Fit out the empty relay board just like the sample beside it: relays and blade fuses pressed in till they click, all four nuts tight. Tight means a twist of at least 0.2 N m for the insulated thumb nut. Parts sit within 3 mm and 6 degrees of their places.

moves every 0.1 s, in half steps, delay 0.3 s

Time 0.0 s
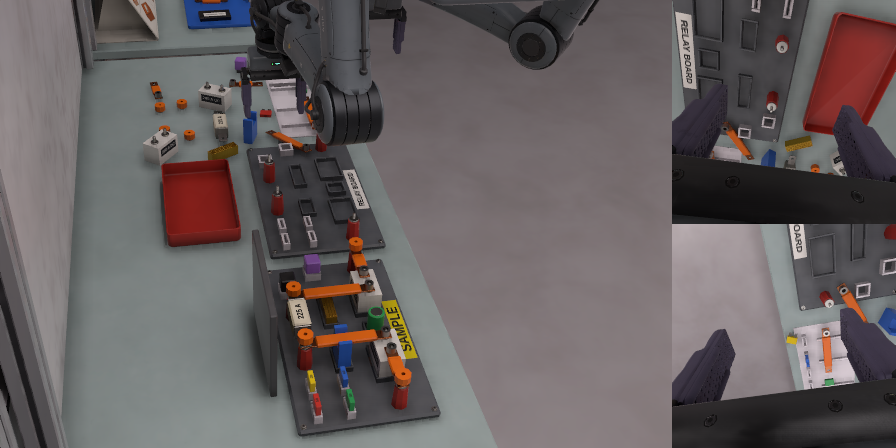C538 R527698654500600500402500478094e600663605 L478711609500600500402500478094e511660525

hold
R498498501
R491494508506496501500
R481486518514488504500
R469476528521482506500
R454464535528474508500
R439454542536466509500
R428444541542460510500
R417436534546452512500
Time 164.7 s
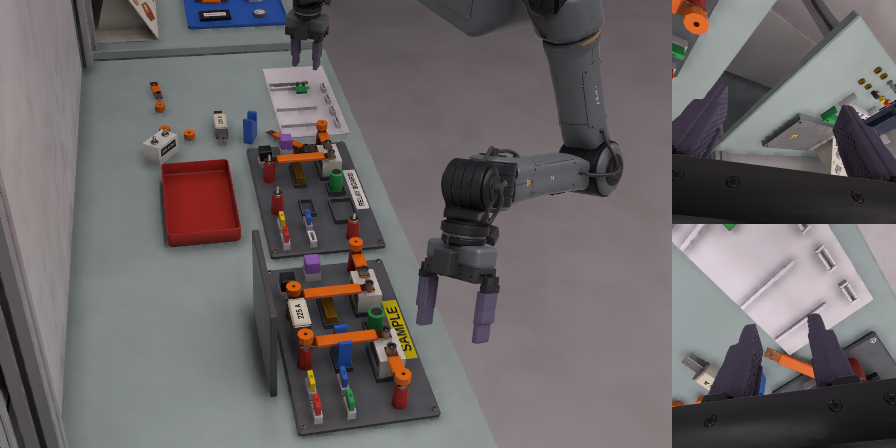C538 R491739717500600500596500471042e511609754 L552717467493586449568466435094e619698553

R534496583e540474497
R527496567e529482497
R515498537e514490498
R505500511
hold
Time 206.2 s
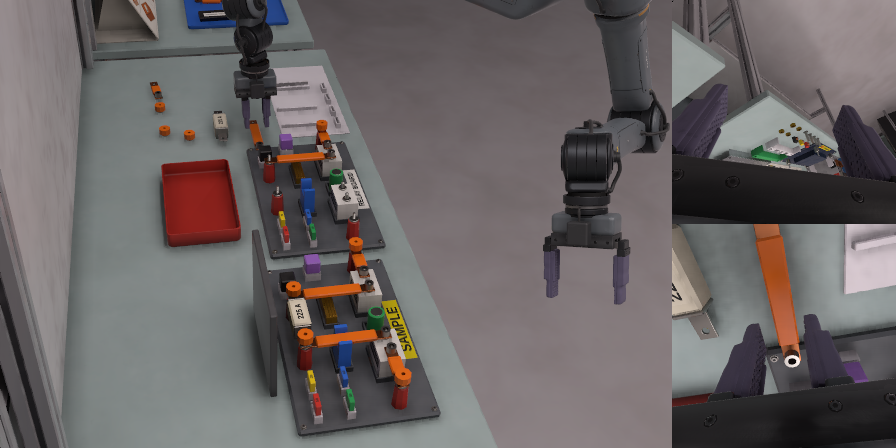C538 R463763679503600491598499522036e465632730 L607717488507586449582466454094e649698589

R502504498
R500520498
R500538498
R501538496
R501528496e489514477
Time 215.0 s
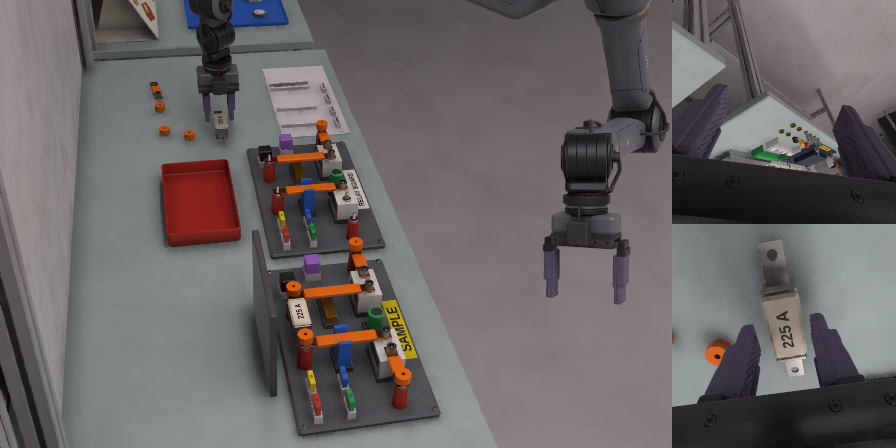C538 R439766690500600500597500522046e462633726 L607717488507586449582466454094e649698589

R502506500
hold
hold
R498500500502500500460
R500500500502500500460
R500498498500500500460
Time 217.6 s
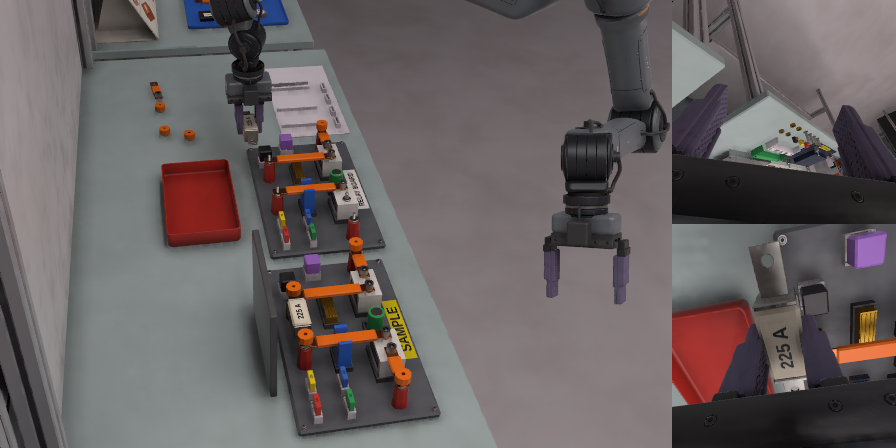C538 R462746646500600500597500522032e453636707 L607717488507586449582466454094e649698588

R536524435
R526528454
R513520474
R505510489
hold
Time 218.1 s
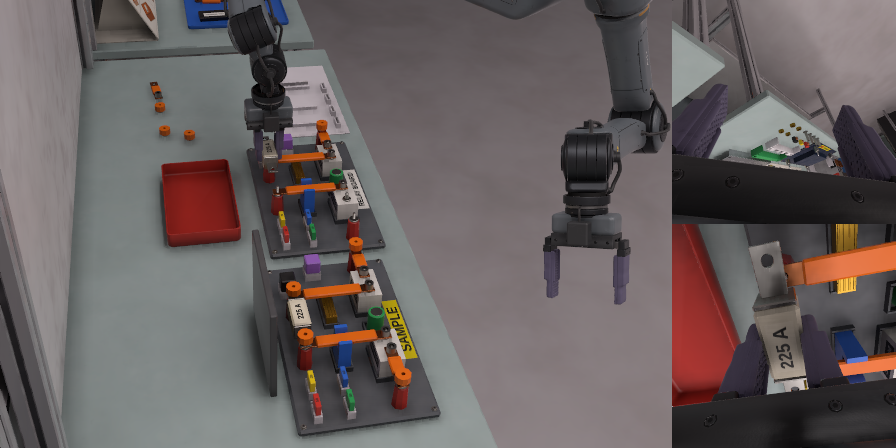C538 R474749624500600500597500522032e451643683 L607717488507585449582466454094e649698588

hold
hold
R500510500
R500520500
R500520500
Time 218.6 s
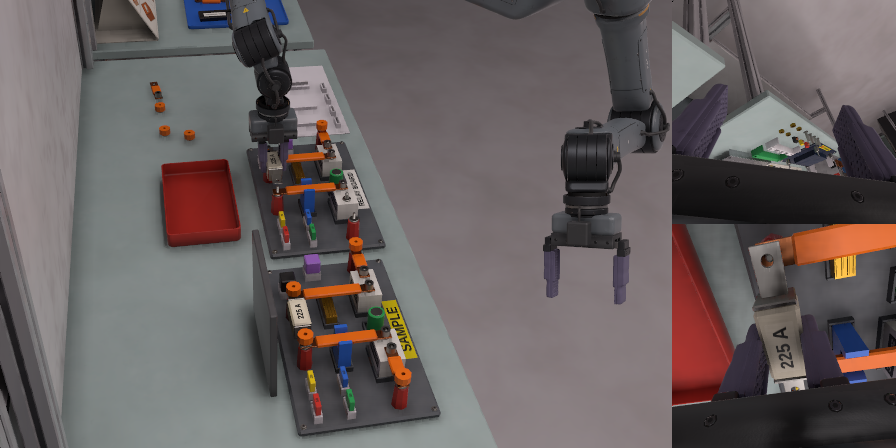C538 R476752620500600500597500522032e452645679 L607717488507586449582466454094e649698588

R500516500
R500516500
R500514498
R500508498
hold
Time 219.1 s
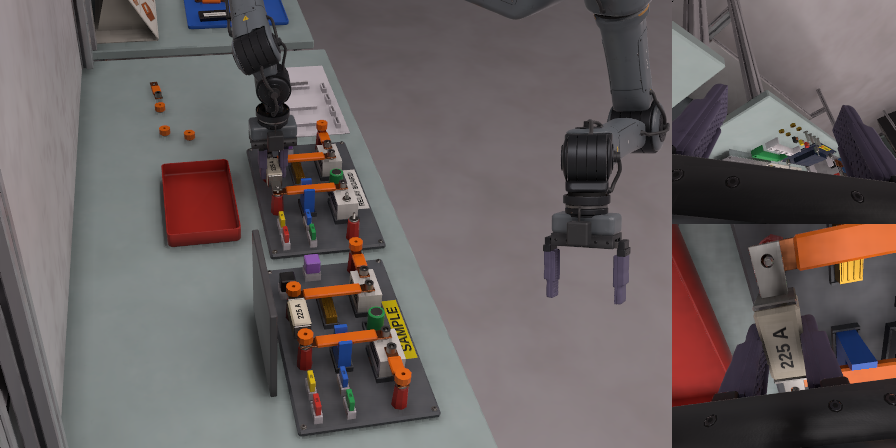C538 R476757620500600500597500522032e452647679 L607717488507586449582466454094e649698588

R500502502498500500500
hold
hold
R500504502500500500513
hold
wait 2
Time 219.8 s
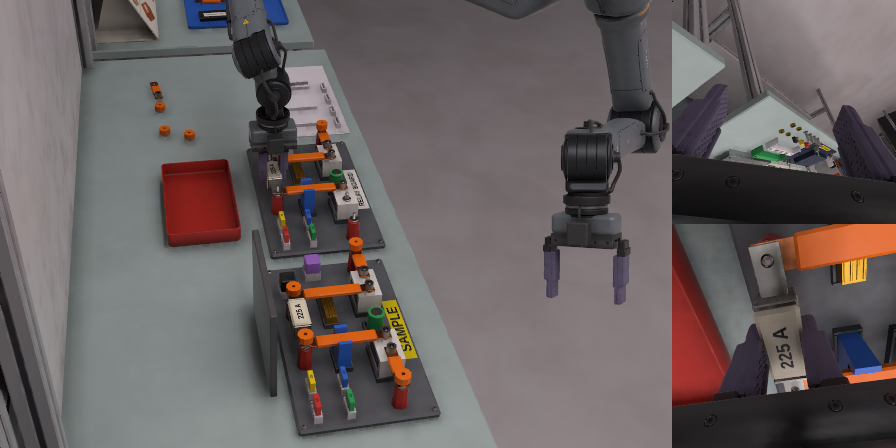C538 R476758620500600500598500522032e453648678 L607717488507586449582466454094e649698589

hold
hold
hold
hold
R500470500
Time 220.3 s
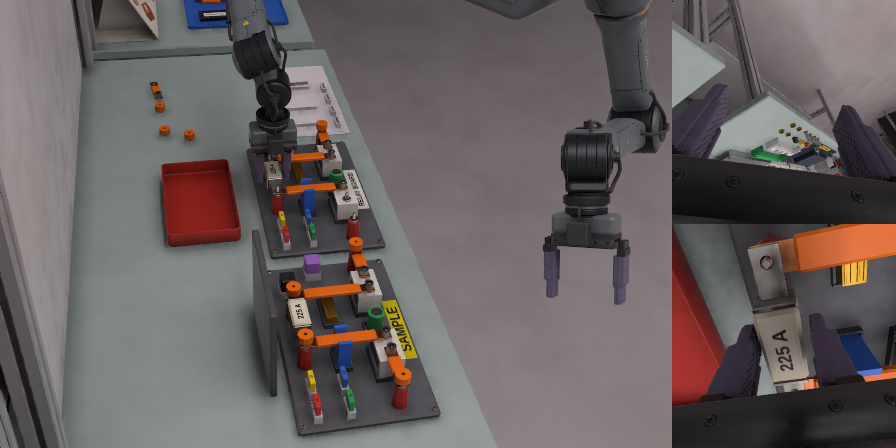C538 R476759620500600500598500522045e453649678 L607717488507586449582466454094e649698589

R498444500e487466512
R487438508498494500500
R476450521500486500500
R457470542502470500500
R435490559500452500500
R422506570500440500500
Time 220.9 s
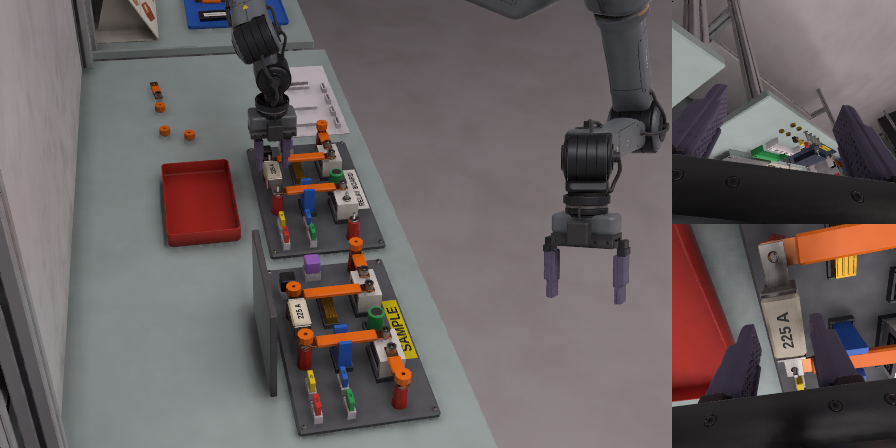C538 R475749621500600499597501524045e451643681 L607717488507586449582466454094e649698589

R419516573500434500500
R421522573500432500500e507478554
R421524573500432500500
R418524571500432500500
R419528573500432502500
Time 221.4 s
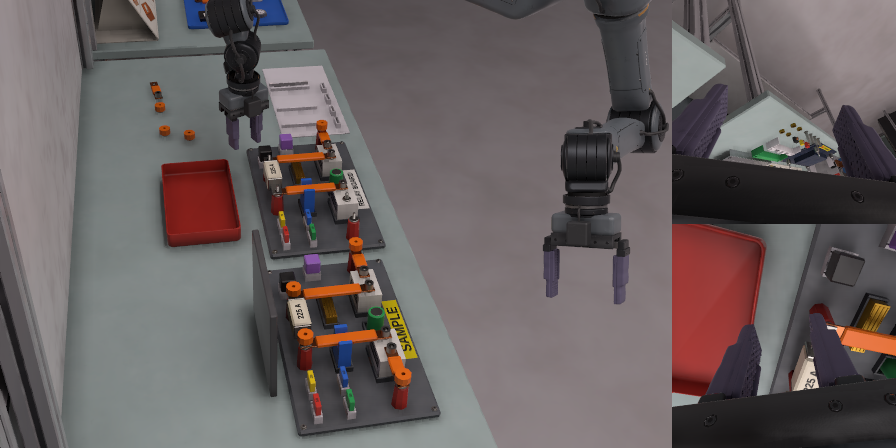C538 R458747637500600499576500564045e451636698 L607717488507586449582466454094e649698589

R420528571500432502500
R421528573500432500500
R420528571500432500500e500496502
R421528573500432502500
R418524571500432502500
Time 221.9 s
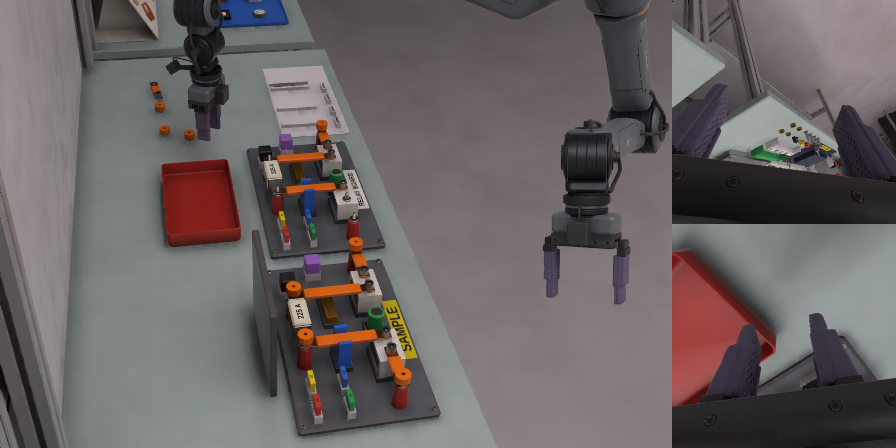C538 R436754657500600500522500597045e453633708 L607717488507586449582466454094e649698589

R422524570500434500500e500518488
R433518561500442500500e500518486
R448510549500454502500e501518492
R469504526500474502500
hold
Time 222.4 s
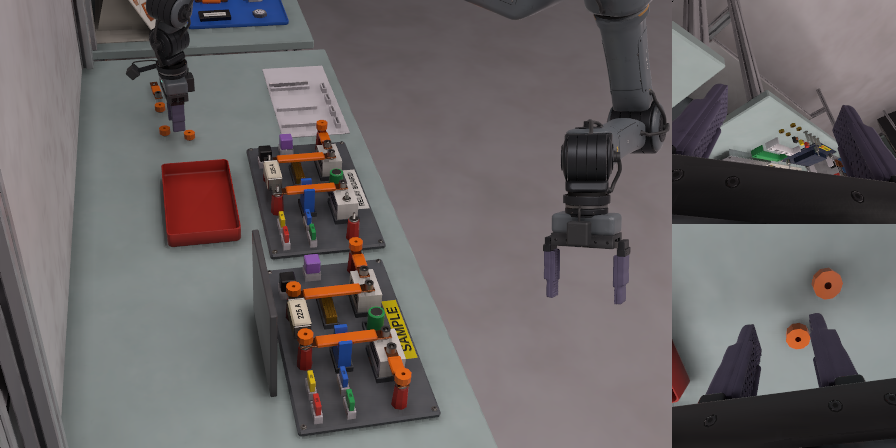C538 R413762677501600500460500591045e453635706 L607717488507586449582466454094e649698588

hold
R500500500
R498502500500500500495
R498520500500498500500
R500538500
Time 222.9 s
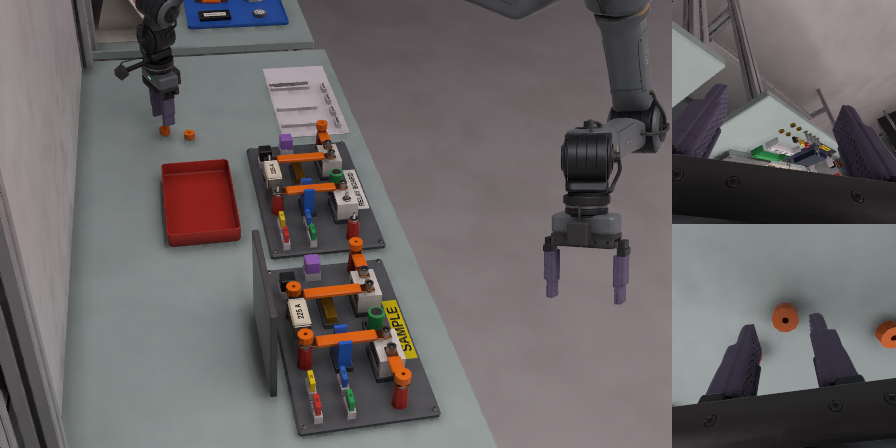C538 R406763683500600500441500581045e453638704 L607717488507586449582466454094e649698589

R502538500
R500528500
R500514500
hold
hold
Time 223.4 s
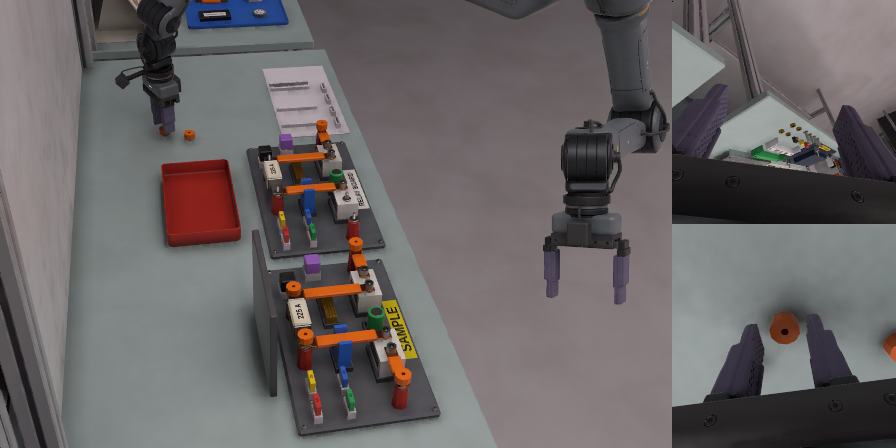C538 R406770683500600500440500580040e453643700 L607717488507586449582466454094e649698588

hold
R500500502500500500461
hold
R500500500
hold
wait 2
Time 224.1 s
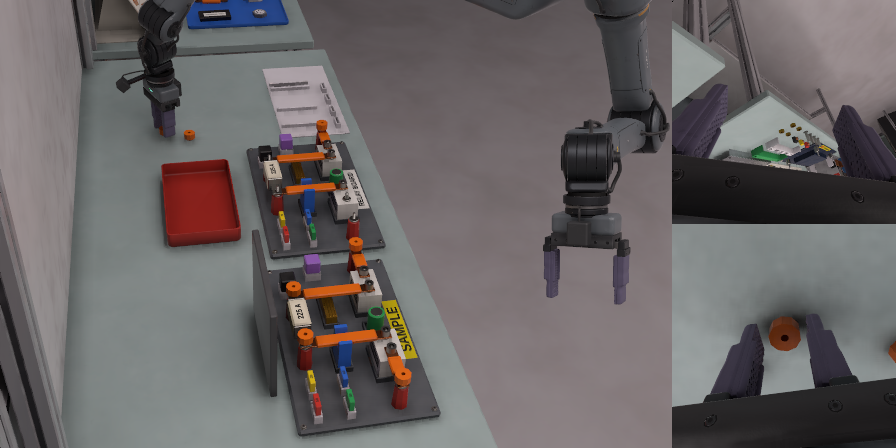C538 R406771683500600500440500580040e453644700 L607717488507586449582466454094e649698589

R502484498500498500500
R505456495500496500500
R518442480500488500500
R539444459500472500500
R560454436500456500500
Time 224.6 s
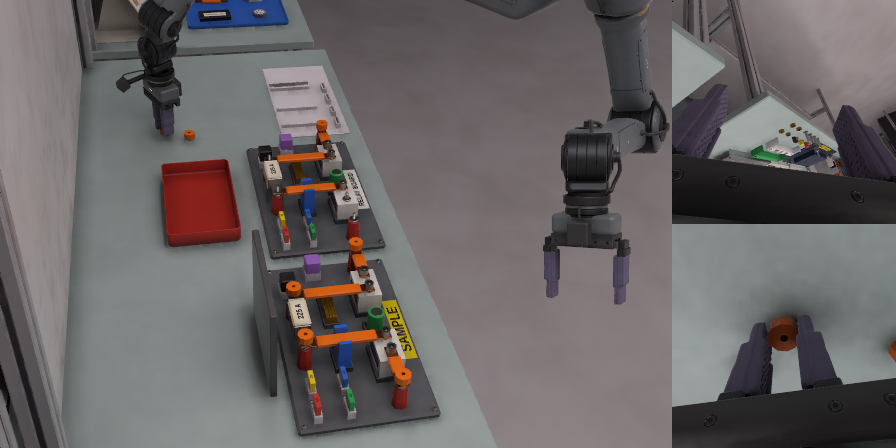C538 R407770683500600500440500580026e453643700 L607717488507586449582466454094e649698589

R573462424500444498500
R576468420500436498500
R576472420500434500500
R578476419500436500500
R578478417500436498500
